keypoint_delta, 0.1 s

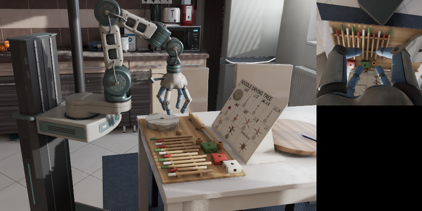R 74 470 1276, 3 100 0, 49 -1 87, 62, tips 0 -40 157, 41 0 157, 0 41 157, -41 0 157. Base. Camera 1439, 0 34 94, 100 -1 0

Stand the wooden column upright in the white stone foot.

R526518556500501498507498505t500500501i500500500m500500500r500500500 B500500500
